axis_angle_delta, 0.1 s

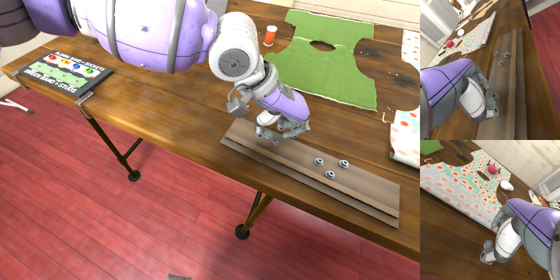R 297 -550 81, 0 -1 -100, 93 -36 0, 19, tips 17 23 106, 17 71 108, 6 43 74, -10 40 66. L 449 -79 18, 1 -3 -100, -19 98 -3, 9, tips 17 -30 107, 18 -64 108, 6 -43 75, -10 -40 66. Base. Head 11 55. Camera 182 14 355, 56 11 -82, 20 -98 0

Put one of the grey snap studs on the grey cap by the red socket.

right position: 0.0 0.0 0.0; gripper: 1.9; thumb: 0.0 0.0 0.1; index: -0.1 0.0 0.0; middle: 0.0 0.0 0.0; ring: 0.0 0.0 -0.1
left position: 0.0 0.0 -0.1; rotation: -0.42 -0.47 0.78 0.1; gripper: 0.9; thumb: 0.0 0.0 0.0; index: 0.0 0.0 0.0; middle: 0.0 0.0 0.0; ring: 0.0 0.0 0.0
base: 0.0 0.0 0.0
